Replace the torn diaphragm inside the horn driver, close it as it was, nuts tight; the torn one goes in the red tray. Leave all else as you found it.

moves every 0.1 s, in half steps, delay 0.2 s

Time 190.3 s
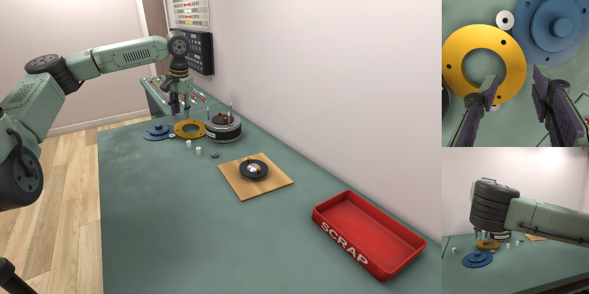C532 R461578446488599512416483552043e385531407

R494534506
R495536504
R495532504
R495528504
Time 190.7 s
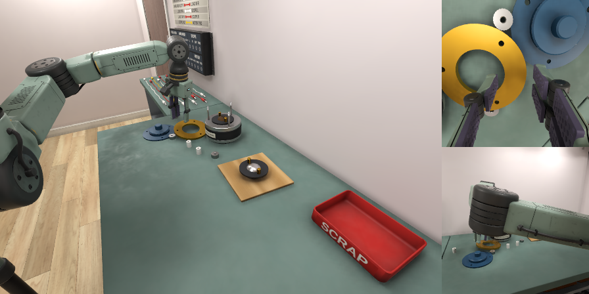C532 R460583447488599511416484552043e383534407

hold
R500506500
R500500500
R500500500500500500477
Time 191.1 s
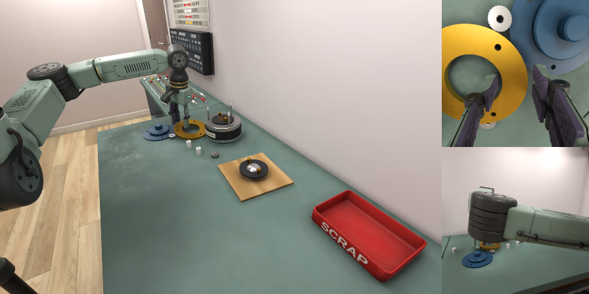C532 R459589447488599511416484552043e382536407

hold
hold
hold
hold
hold
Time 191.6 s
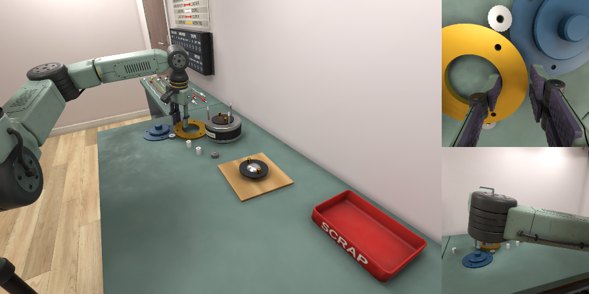C532 R459589447488599511416484552032e382536407

hold
hold
R493480503497500498500
R488460504494500494500
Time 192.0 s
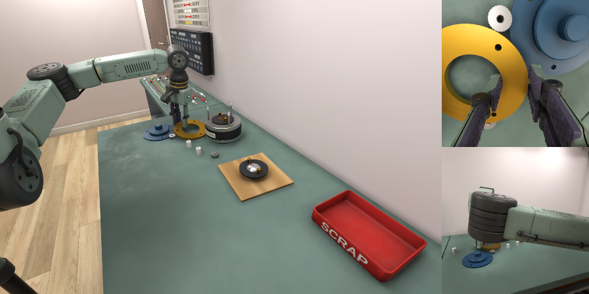C532 R459589447488599511416484552032e382536407

R483446501488498485500
R481448492483498482500
R475458476486498486500e462476482
R472474455493500493500e454464475
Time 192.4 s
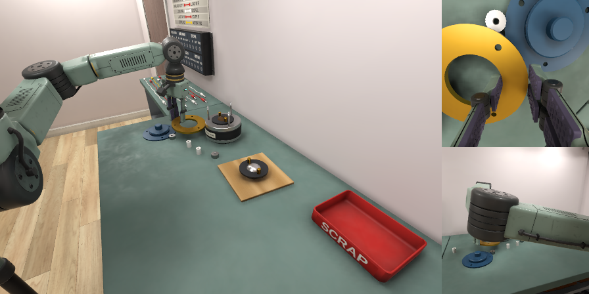C532 R457582448493600507415491552032e380535406

R474486435
R483496421
R498500412
R513498408
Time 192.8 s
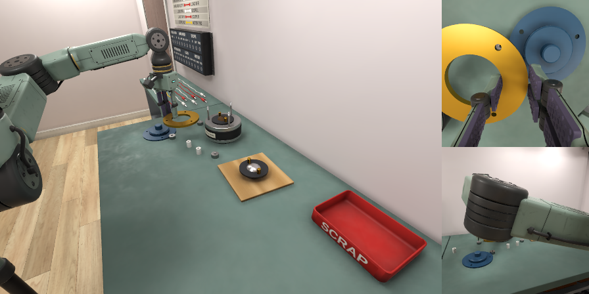C532 R452576441500600501415500552032e370530402

R524498403
R530498397
R532500394
R531500396
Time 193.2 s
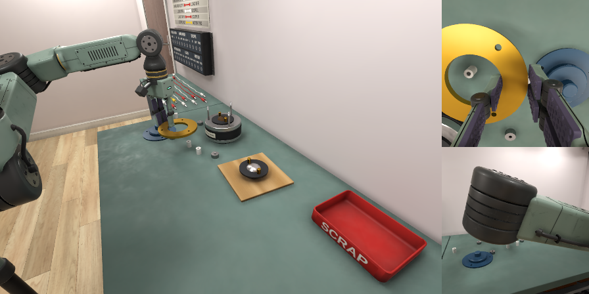C532 R452576423500600501415499552032e366528399

R531498396
R531500396e532496514
R529512406
R524530420
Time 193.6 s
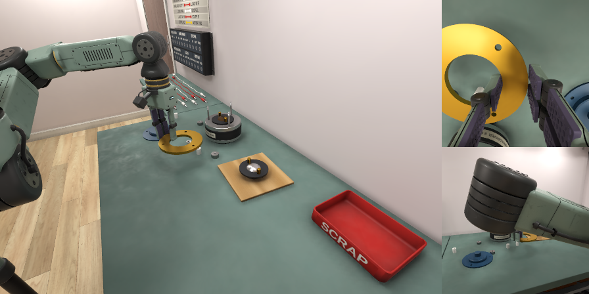C532 R458576400500600501415499552032e369525400

R515554448
R509572472
R505568489
R502548497
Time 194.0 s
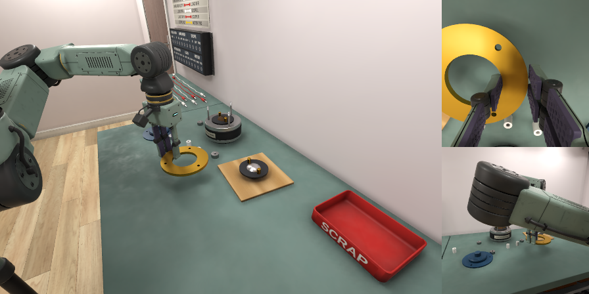C532 R464582381500600501415499552032e376525403

R500524500
R500508500500500500510
R500500500500500500509
hold
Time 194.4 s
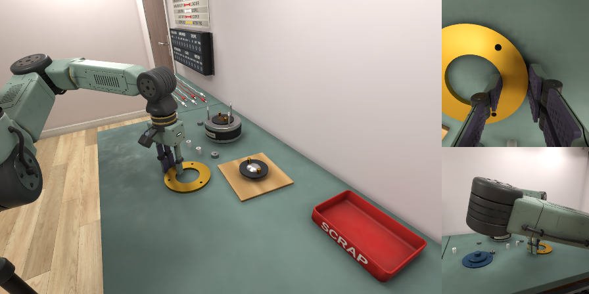C532 R464593380500600500415500552032e377531404

hold
hold
hold
R499474502
R501446503
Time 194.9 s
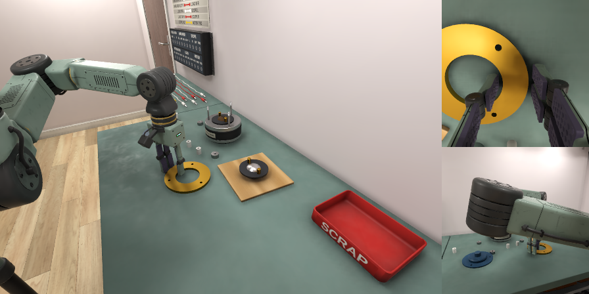C532 R464593379500600500415500552041e377531404

R502416504
R508400510500500500540
R518396524500502500540
R528402540500506500540
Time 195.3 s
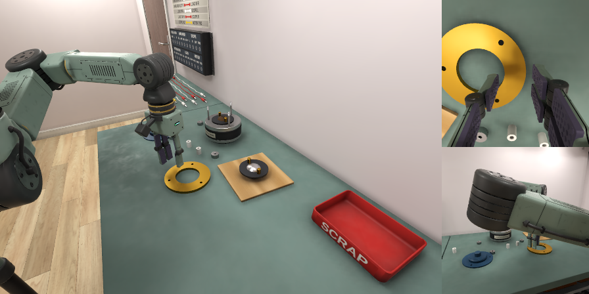C532 R464583380500600500415500552041e377526403

R542424559500510500540e540472500
R553446576500510500534
R561468589500512500500
R565484594500512500500
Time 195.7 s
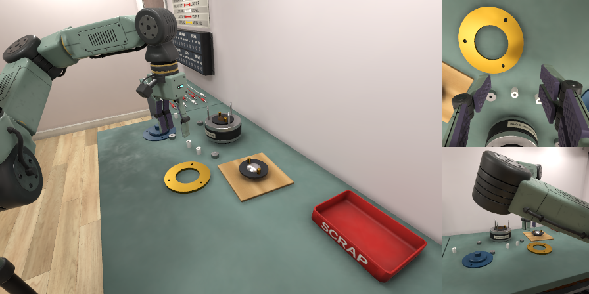C532 R470563388501600500417500556065e382519402

R564496592502512501500
R566500596503514499500
R566502596503514499500
R565504594503512499500
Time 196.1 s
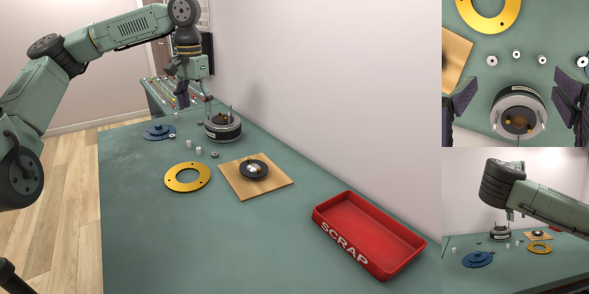C532 R483558407500600499422501562090e396520405

R557504581503508499500
R547508567503506499500
R531518547503504499500
R519528529
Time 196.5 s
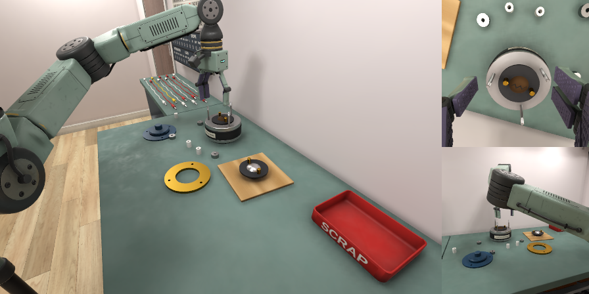C532 R495558424500600499427500569090e412522406

R508522513503502499500
hold
R500500500501500498500
hold
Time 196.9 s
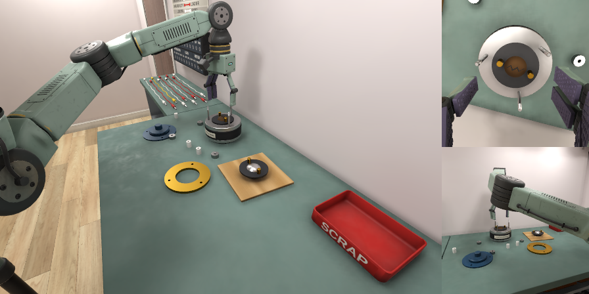C532 R501562432500600499429500570090e418524406

R500502500
R500516500
R499530502
R499538502
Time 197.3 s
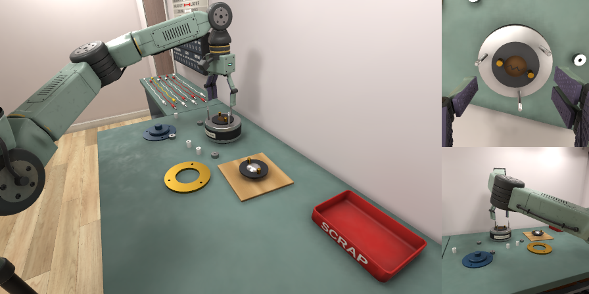C532 R501562433500600500429500571090e418525406

R499540502
R500542500
R500542500
R500536500
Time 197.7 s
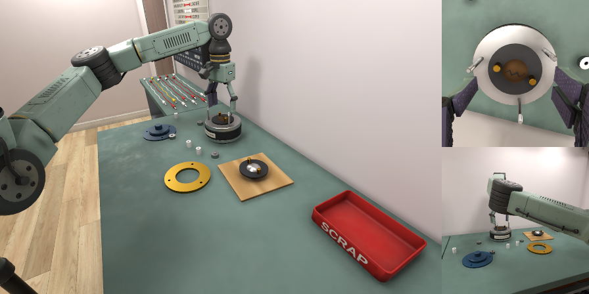C532 R501568433500600500429500571090e416528407

R500528500
R500518500
hold
hold
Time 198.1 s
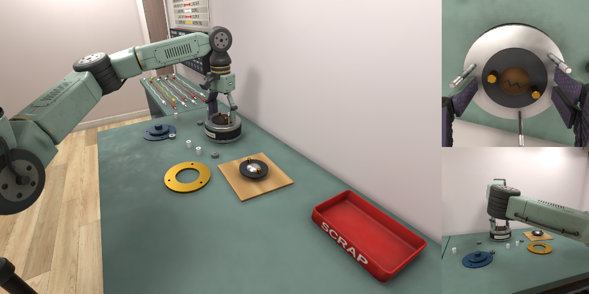C532 R501577433500600500429500571090e415532409

R500498500500500500487
hold
hold
hold
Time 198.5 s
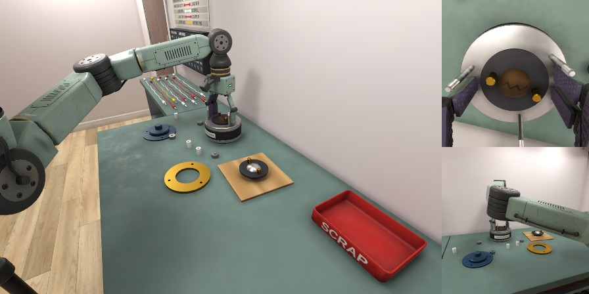C532 R501578433500600500429500571090e415532409

hold
hold
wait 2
R500478500
R500456500
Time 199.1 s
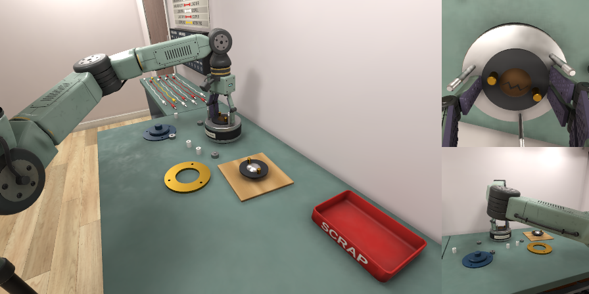C532 R501578433500600500429500571081e415532409

R500438500
R501434498
R506436492
R513444480
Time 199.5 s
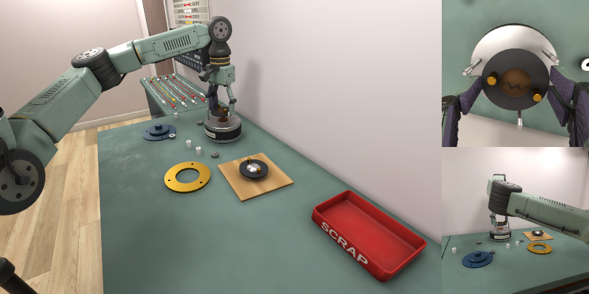C532 R501570433500600500429500571081e416528408

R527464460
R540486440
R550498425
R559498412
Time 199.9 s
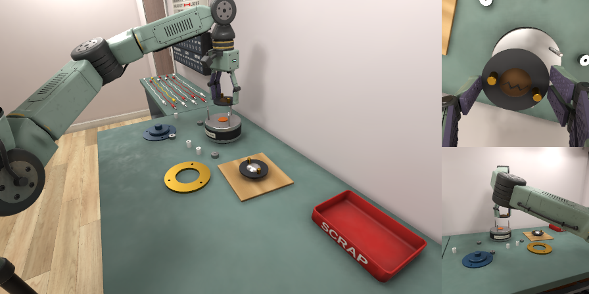C532 R504559428500600500429500571081e420523405

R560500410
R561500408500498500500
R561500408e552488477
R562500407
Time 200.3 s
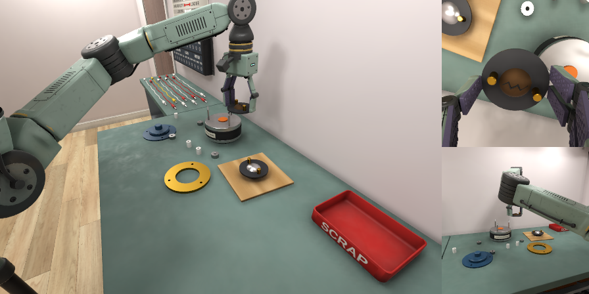C532 R517558408500600500429500571081e428521403

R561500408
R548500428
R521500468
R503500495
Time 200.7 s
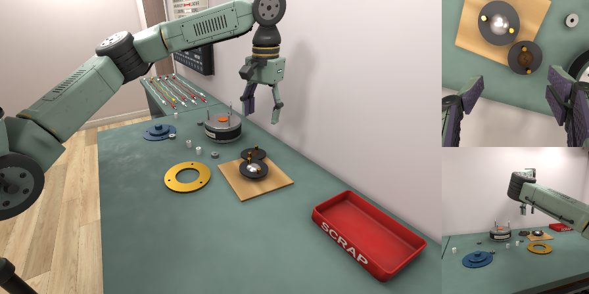C532 R530558389500600501429499570077e441519397

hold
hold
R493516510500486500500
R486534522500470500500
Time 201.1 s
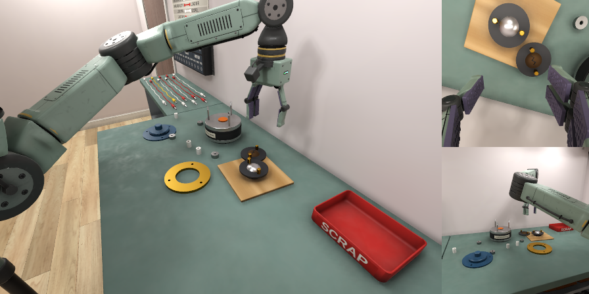C532 R531558387500600500429500570077e444519395

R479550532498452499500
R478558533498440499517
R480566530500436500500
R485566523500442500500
